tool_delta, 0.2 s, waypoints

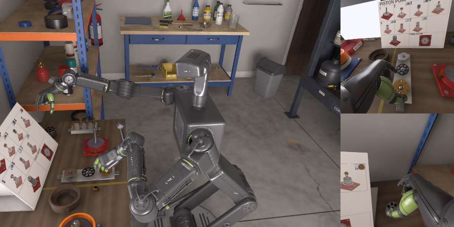R -609 819 1246, -16 89 -43, -94 0 35, 49, tips 15 3 125, 15 90 125, 6 44 75, -10 40 66, -21 39 60. L -249 923 971, -26 89 38, 83 0 56, 47, tips 15 -4 125, 15 -89 125, 6 -43 74, -10 -40 66, -22 -39 59. Base. Camera 992, 3 54 84, 100 -6 0

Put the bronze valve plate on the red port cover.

R500500500500500500499t500500500i500500500m501500500r500499500l500500500 L491500517501501500499t500500500i500500500m500500500r500500500l501500500
